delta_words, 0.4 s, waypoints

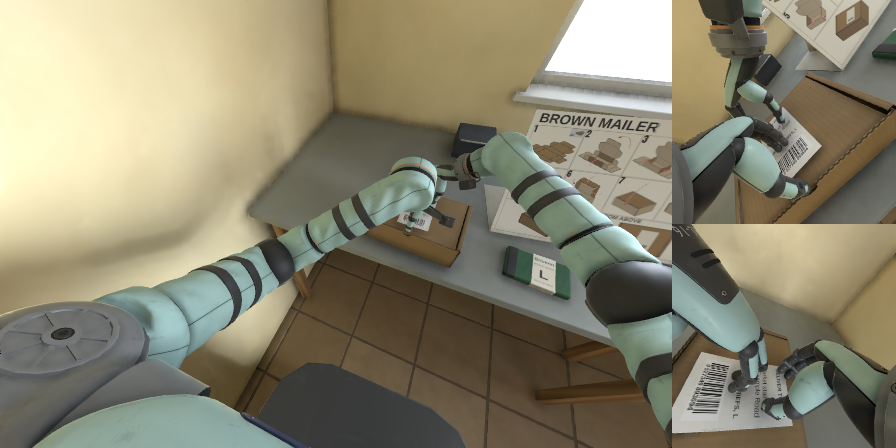R 203 458 441, -24 96 -12, -55 -4 83, 37, tips 13 14 104, 18 64 105, 3 65 105. L 165 460 368, -2 100 -5, -48 -5 -88, 50, tips 12 -8 105, 17 -71 105, 3 -71 104. Base. Head 21 44. Camera 549, -4 79 62, 100 5 0

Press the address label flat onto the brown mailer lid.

R down 8 tipnear 1 open 3t500501500i500500500m499504502 L left 2 down 6 near 3 tipnear 1 tipleft 1 open 7t500501500i502492501m500495501 B499500500 E501500
